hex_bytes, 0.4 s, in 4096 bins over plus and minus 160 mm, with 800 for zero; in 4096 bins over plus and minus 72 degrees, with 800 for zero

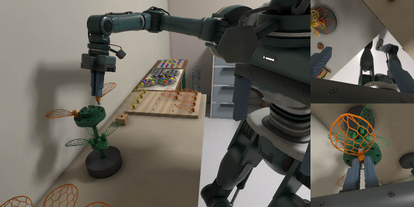R -214 251 590, -19 94 -29, 84 0 -55, 9. L 141 173 220, 0 100 0, -29 0 96, 110. Base. Camera 518, -4 46 89, 100 9 0

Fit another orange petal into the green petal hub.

80D7FA81F800800800F04800800800800800800000800800800
